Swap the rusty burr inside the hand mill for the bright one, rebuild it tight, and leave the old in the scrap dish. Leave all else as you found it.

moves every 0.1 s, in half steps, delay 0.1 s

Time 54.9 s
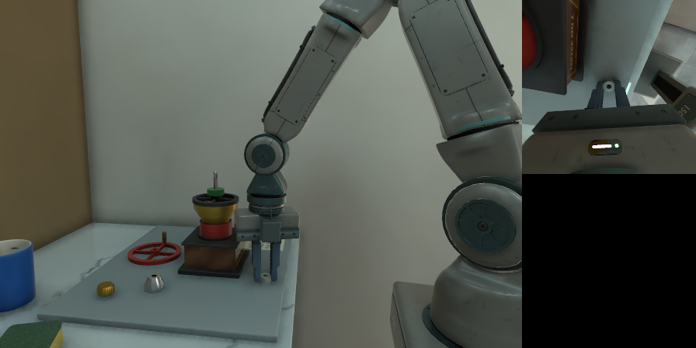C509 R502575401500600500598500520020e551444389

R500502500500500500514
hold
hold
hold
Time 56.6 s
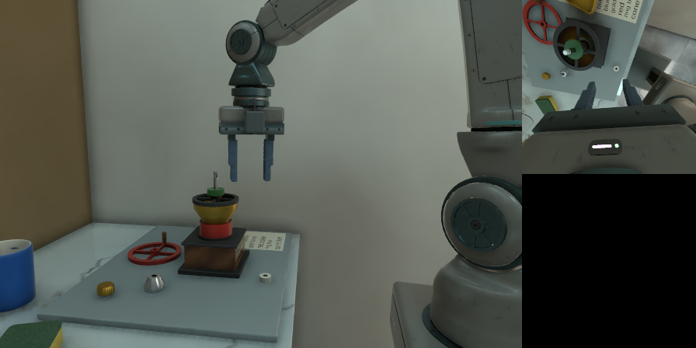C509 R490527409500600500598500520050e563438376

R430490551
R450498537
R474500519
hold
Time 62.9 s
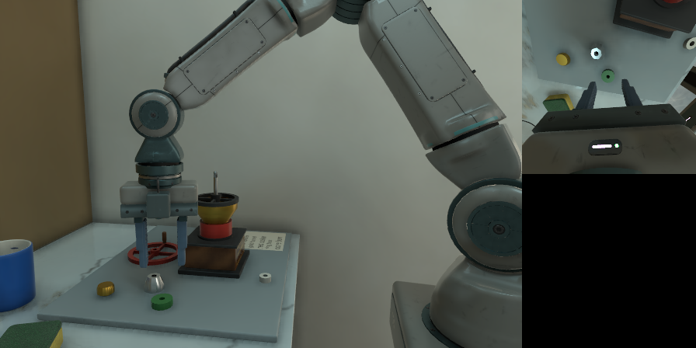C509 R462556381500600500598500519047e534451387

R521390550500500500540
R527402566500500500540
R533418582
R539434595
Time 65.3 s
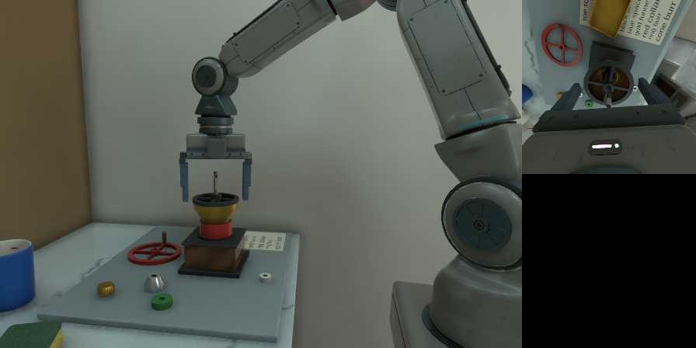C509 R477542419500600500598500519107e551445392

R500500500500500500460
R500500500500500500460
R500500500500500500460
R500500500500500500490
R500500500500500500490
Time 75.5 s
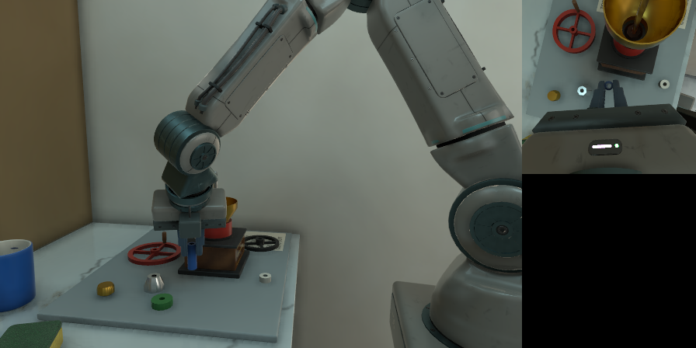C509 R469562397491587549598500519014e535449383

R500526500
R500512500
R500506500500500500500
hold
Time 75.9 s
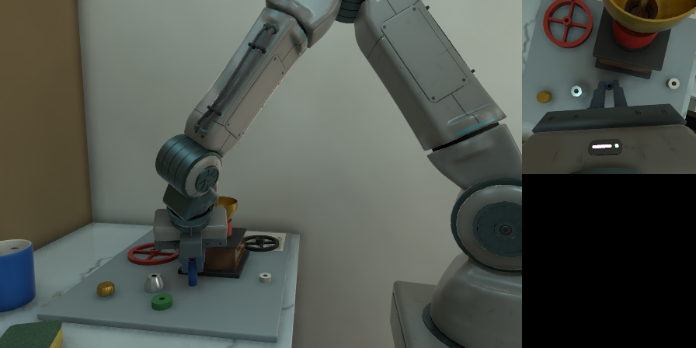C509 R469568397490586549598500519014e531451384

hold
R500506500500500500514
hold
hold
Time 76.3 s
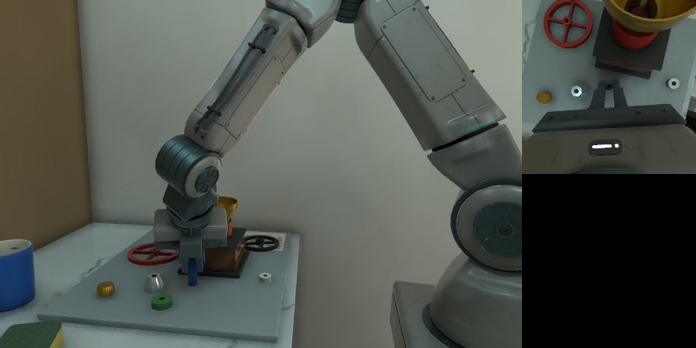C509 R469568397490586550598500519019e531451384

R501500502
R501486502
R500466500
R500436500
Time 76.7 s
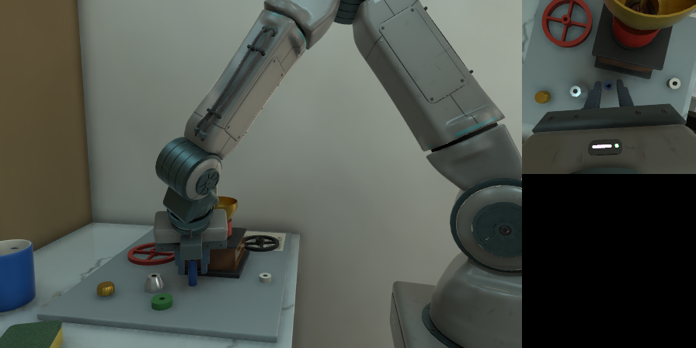C509 R469567397490586549598500519028e533450383

R503410503
R503392510
R506386516
R510390528499500498540
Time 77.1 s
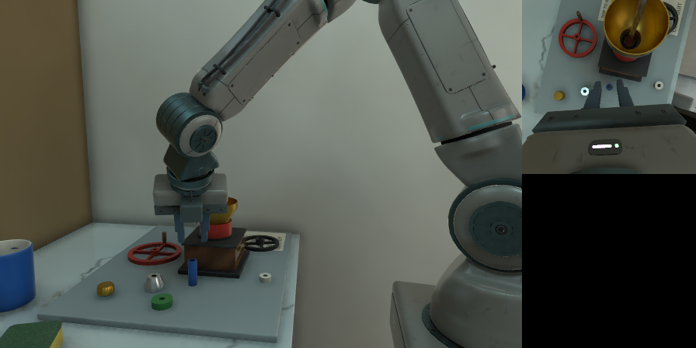C509 R470548398490586550598500519028e546443378

R515396542499500498540
R519410560500500500540
R525428576500500500540
R525454576
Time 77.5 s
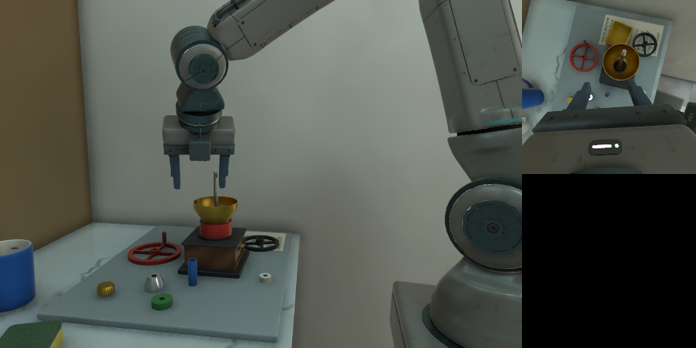C509 R473528408490587549598500520086e559438372

R520478564
R512494539
R507498518
hold
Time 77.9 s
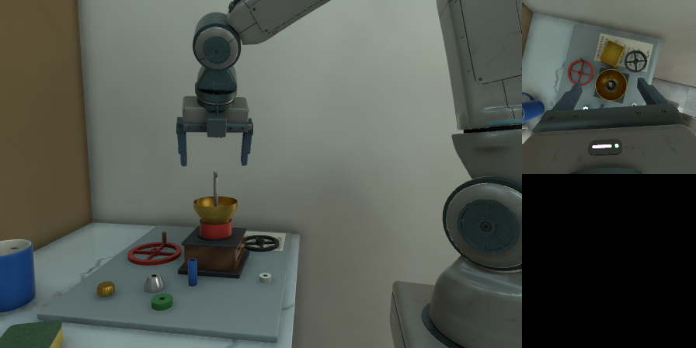C509 R477523419490587549598500519104e561438372

hold
hold
R499522498
R499548498
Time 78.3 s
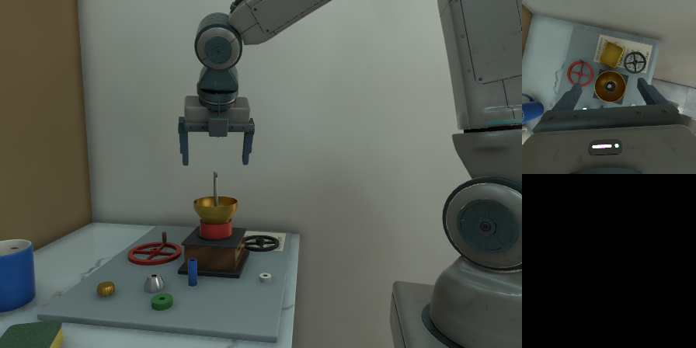C509 R477525419490587549598500519104e561438373

R498574501
R500584503
R500576500e467516536
R499560498
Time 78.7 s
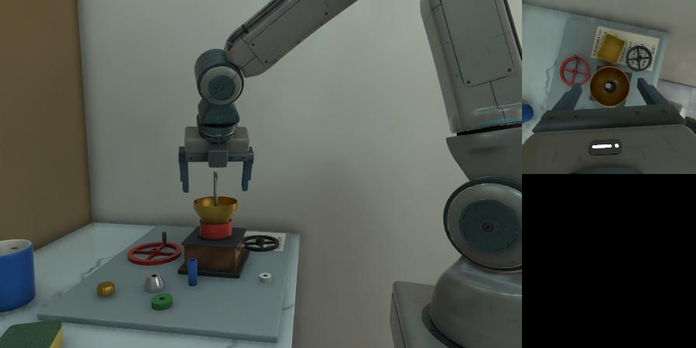C509 R477539420491587549598500519104e556440377

R500536500
R500520500
hold
hold
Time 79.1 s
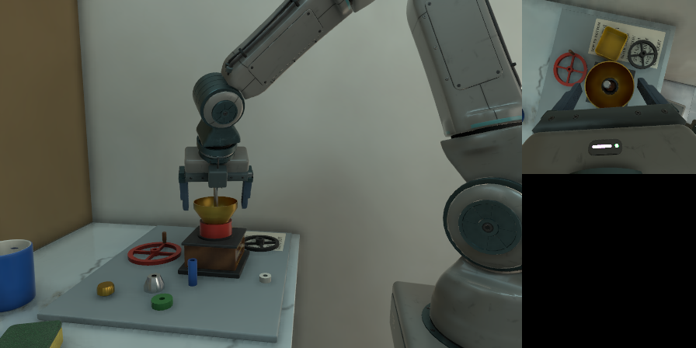C509 R477546419490587549598500519104e552442381

hold
R500500500500500500460
R500500500500500500460
R500500500500500500460
R500500500500500500490
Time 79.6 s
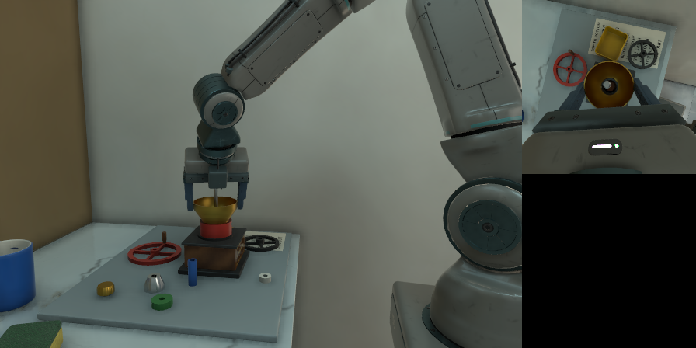C509 R476546419490587549598500519087e552442381

R500500500500500500490
R500500500500500500490
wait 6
R500474500
R502446499
R502418499
R502408499
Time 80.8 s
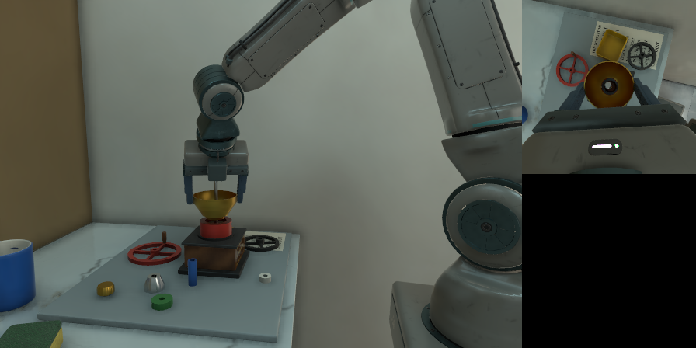C509 R477539419490587549598500519087e556440377

R500402500
R500400500
R500400500
R500406497
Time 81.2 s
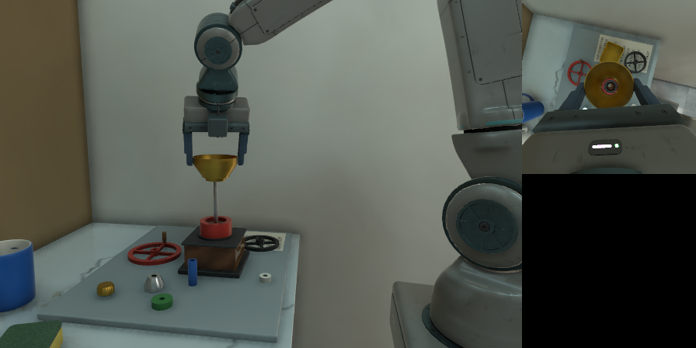C509 R476518419490587549598500520087e563437370

R507424481
R514446457
R522472421
R527496393
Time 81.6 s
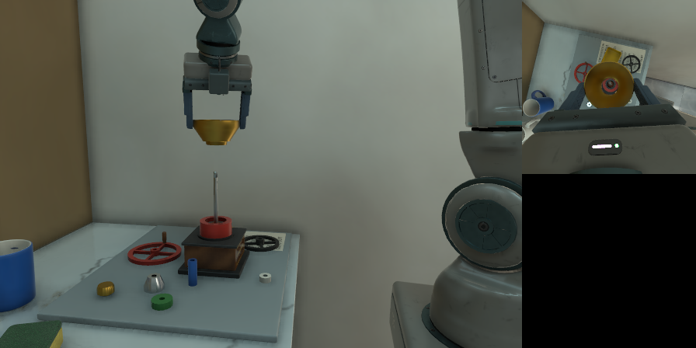C509 R478505415490587549598500519087e567436365

R531518382
R530538390
R522572418
R513600447
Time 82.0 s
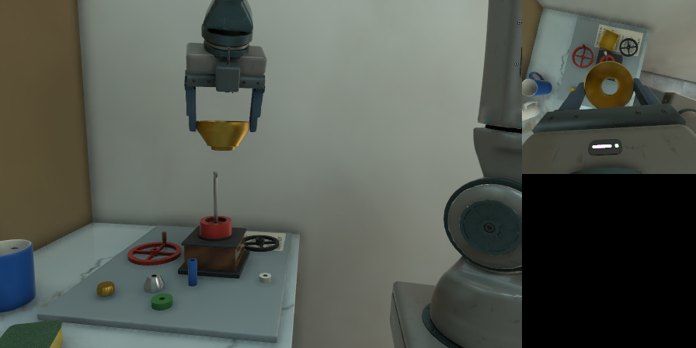C509 R485509390490586550598500519087e575436355

R503620476
R500626494
R500626500
R500626500e419516574
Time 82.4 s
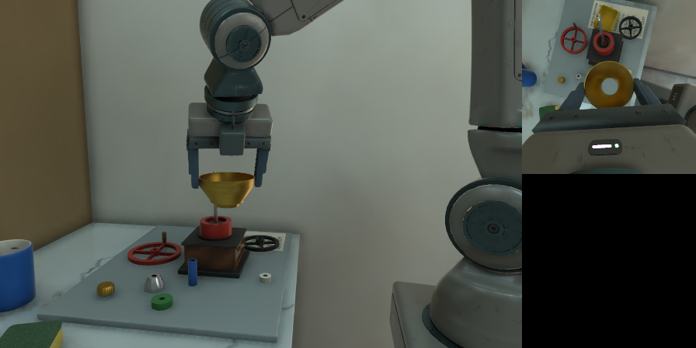C509 R486534386491586549598500519087e564437364

R499624498
R498620501
R500598500
R500572500
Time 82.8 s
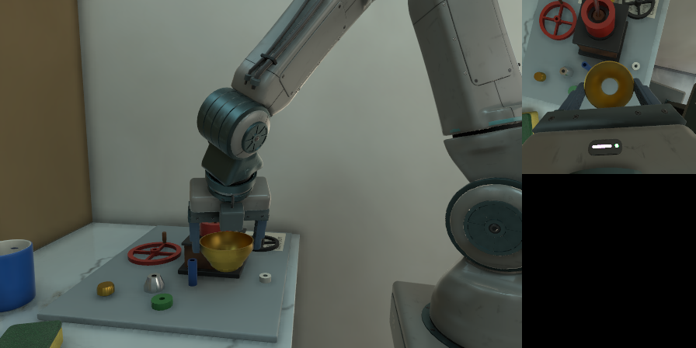C509 R486559386491587549598499519087e545443378

R500544500
R500526500
hold
R500506500
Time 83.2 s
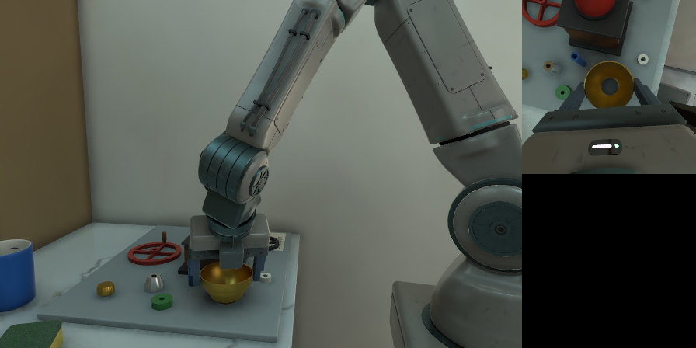C509 R486567386490586549598500519087e539446380

hold
hold
R500504500
R500502500498500501513
hold
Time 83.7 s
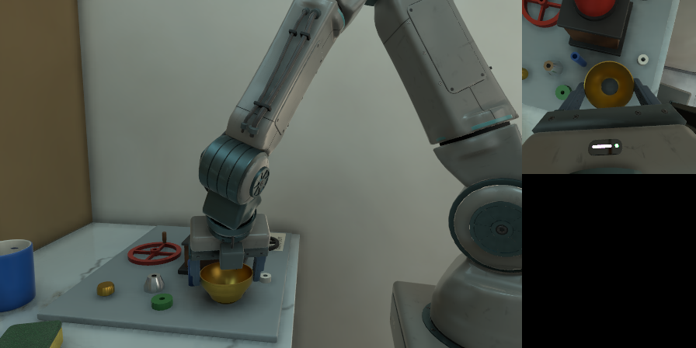C509 R486567386490586549598500520092e539446380

hold
hold
R500494500
R500472500
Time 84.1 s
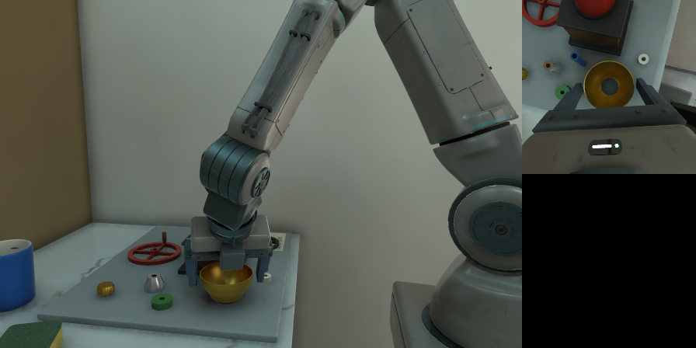C509 R486567386490587549598500520100e540446380

R498444501
R498410507
R497388515
R493380529
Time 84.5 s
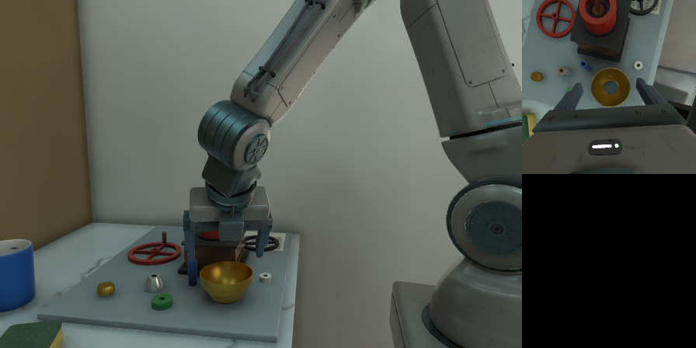C509 R485551387490587549598501520100e554439373

R489384543500500497481
R483398567
R479414586500500500500
R473438601
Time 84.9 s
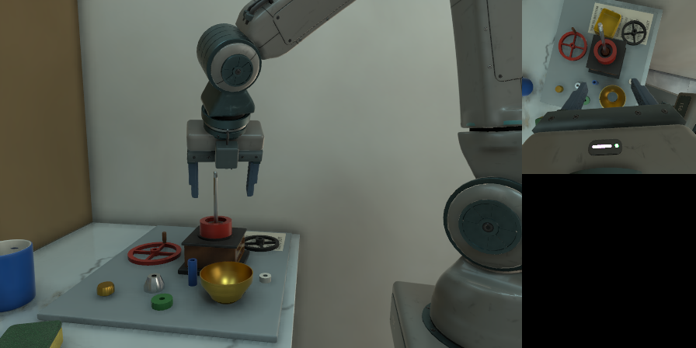C509 R482529400490587549598500519081e565437366

R473460607
R477480590
R485492565
R492498533
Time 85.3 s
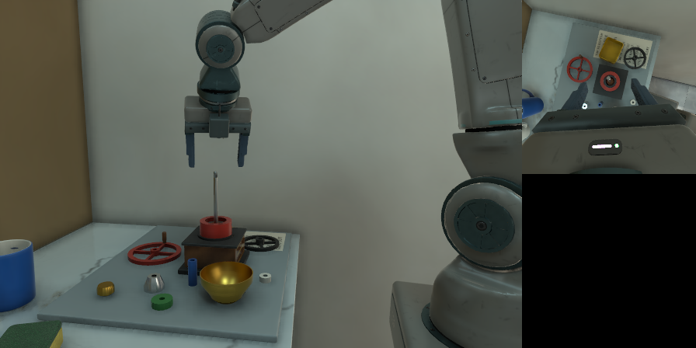C509 R477523418490587549598500519081e562438372

R496500511
hold
hold
hold
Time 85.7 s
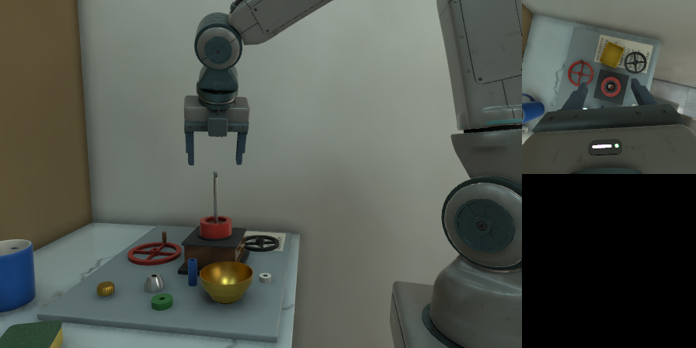C509 R476523420490587549598500520081e561438373

R500524500
R500550500e484508527
R500576500
R500588503
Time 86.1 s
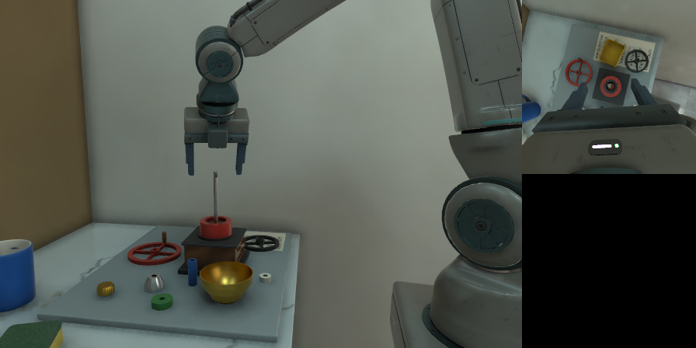C509 R476530419490587549598500520081e560439376

R499596498500500500500
R500594500
R500580500
R502560499
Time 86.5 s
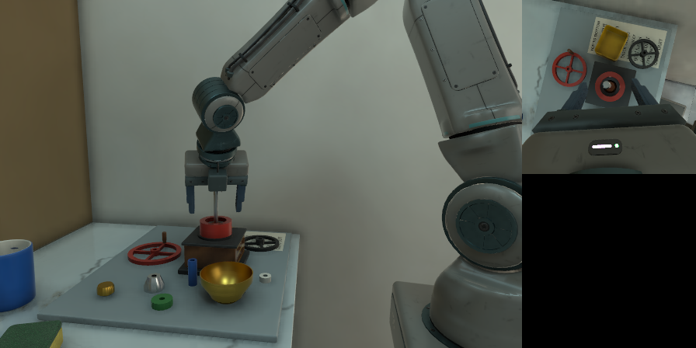C509 R477551420490587549598500519081e549444386

R500538500
R500520500
hold
hold
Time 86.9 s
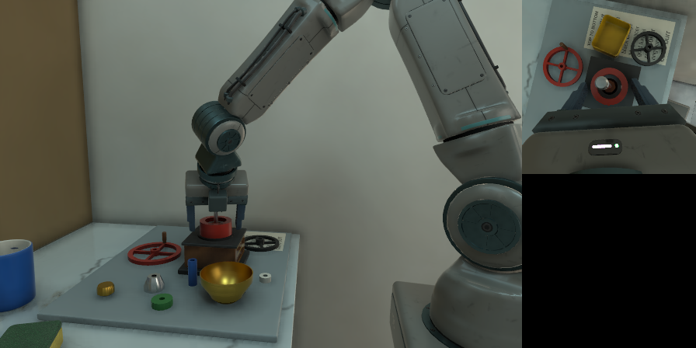C509 R476557419490587549598500519081e546445388

hold
R500500500500500500460
R500500500500500500460
R500500500500500500460
R500500500500500500490
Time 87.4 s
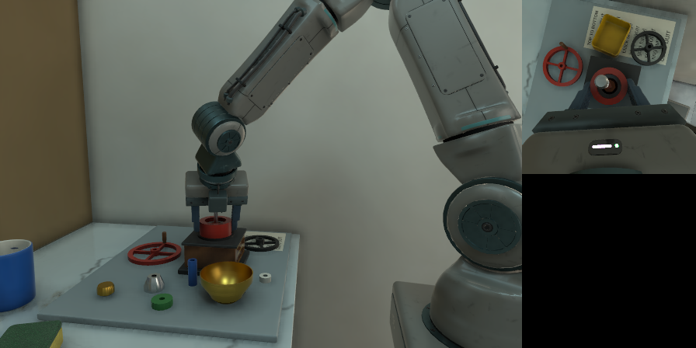C509 R476556419490587549598500519063e546445388

R500500500500500500490
R500500500500500500490
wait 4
R500474500
R500446500
R502420499
R501410502
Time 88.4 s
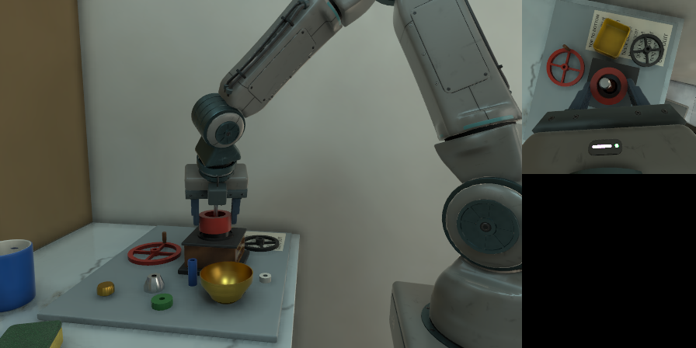C509 R477549419490587549598500519063e552442384

R500404500
R500402500
R502402499
R501404502
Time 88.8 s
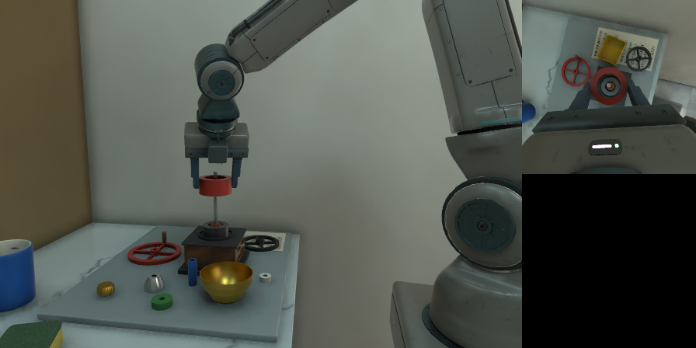C509 R477530419490587549598500519063e560438375

R500406500
R495414507
R478438529
R457466557
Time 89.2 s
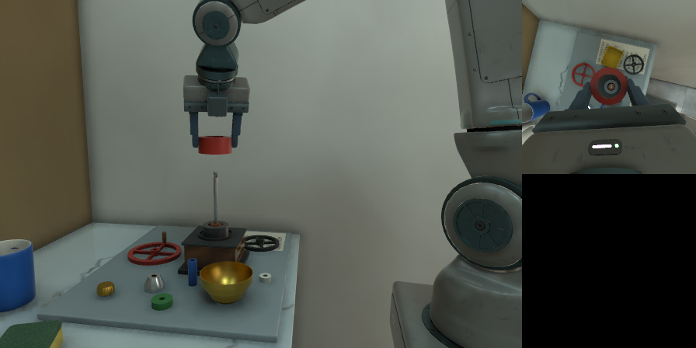C509 R476511420490587549598500519063e563437372

R438490581e448526584
R427498593
R425502597
R425508597
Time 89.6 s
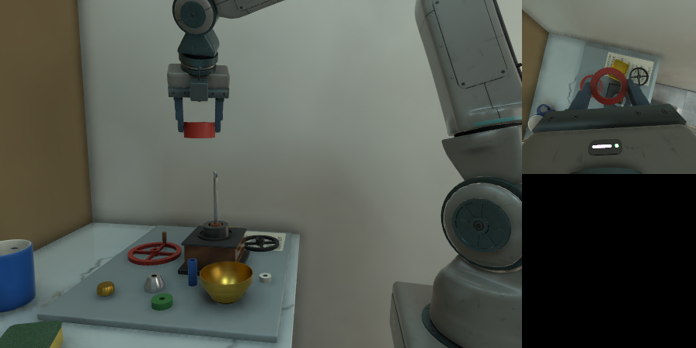C509 R462508437491587549598500519063e551445390

R427524593
R432544587
R449574564
R470600539503500500500
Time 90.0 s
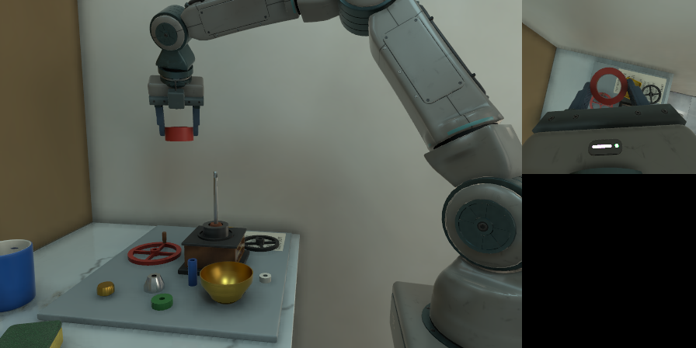C509 R448515456491587548598500519063e536457403

R487616516
R495624504
R499624498e478530524
R500622497
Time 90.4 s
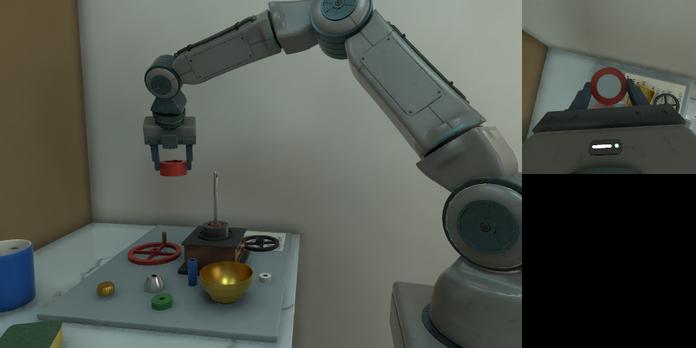C509 R445536459491586549598500519063e532461407

R500622500
R500616500
R499596498
R502570499
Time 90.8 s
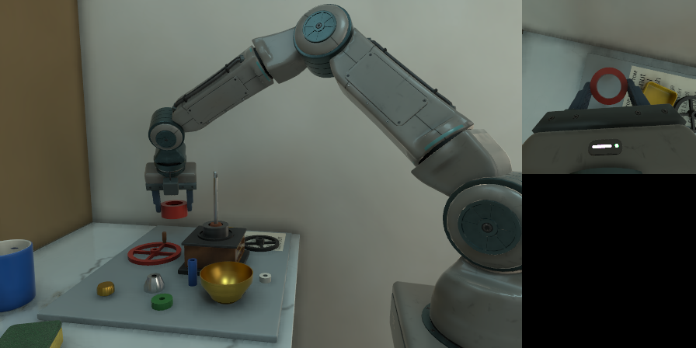C509 R445564459491587549598500519063e524471412

R502542499
R502524499
R500510500
hold
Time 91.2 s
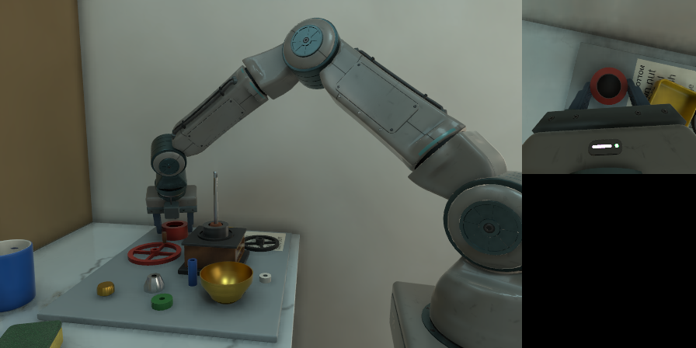C509 R445572459490586549598500519063e522473412

hold
R500506500499500498514
hold
hold
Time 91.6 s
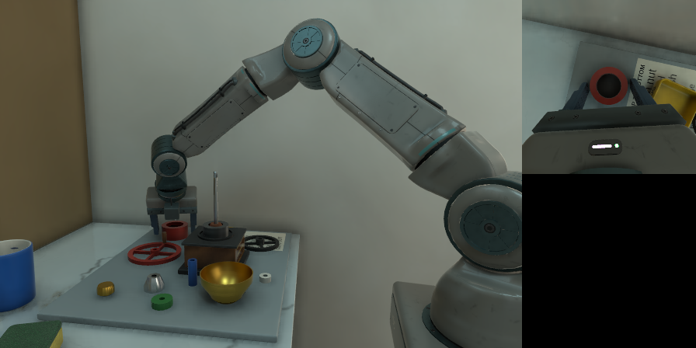C509 R445573459491587549598500519077e522474412

hold
R502484499
R502458499
R505422496e529466491
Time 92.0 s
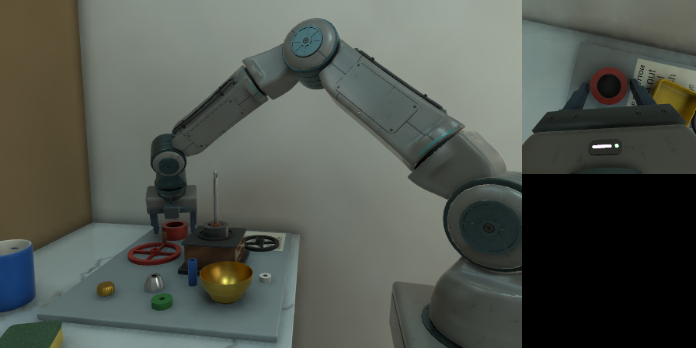C509 R445569459491587549598500519077e523472412

R506392492e540454485
R514378480e546444474
R526376465e551438462
R538386449500500500491e559434452
